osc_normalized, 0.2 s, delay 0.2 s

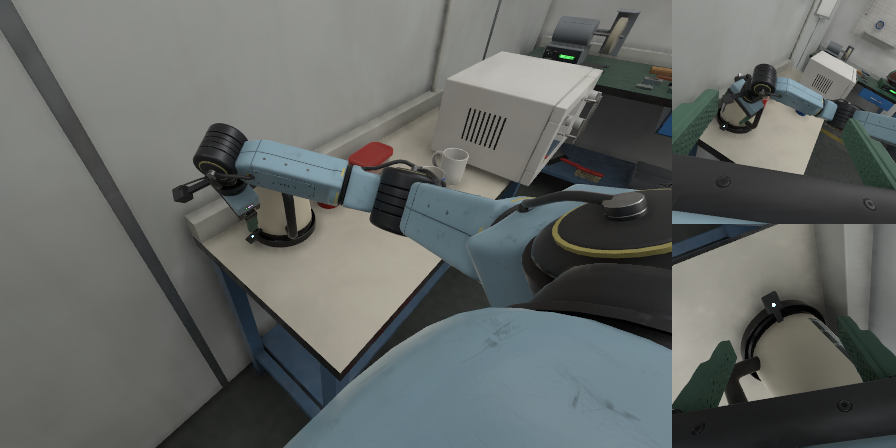R 594 -308 166, 39 -20 -90, 91 -4 40, 91. L 375 49 490, 34 -93 -11, -92 -36 17, 110. Camera 77 -61 605, 50 -54 -67, -74 -68 0

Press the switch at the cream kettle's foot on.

[-0.006, 0.004, 0.005, 0.000, 0.000, 0.000, -1.00, 0.000, 0.000, 0.000, 0.000, 0.000, 0.000, -1.00]
